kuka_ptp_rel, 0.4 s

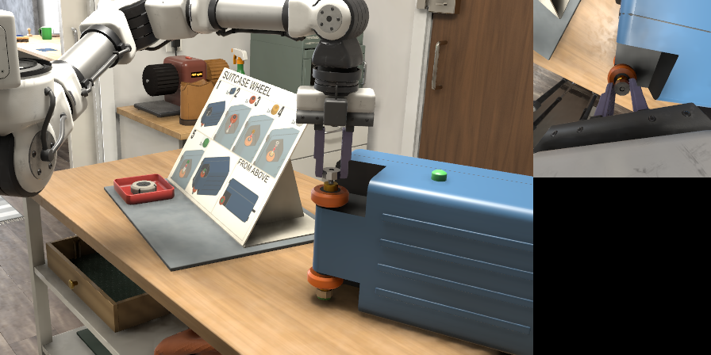R joints -40 111 81 108 67 91 -116, 674 -137 222, 0 0 -100, 72 -69 0, 26. Torso joints 687. Camera 17 -795 519, 59 74 -32, 78 -62 2

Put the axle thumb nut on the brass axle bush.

PTP_REL {A1 -0.13, A2 -0.34, A3 0.44, A4 0.29, A5 0.43, A6 -0.39, A7 0.03}
GRIP(0.0)
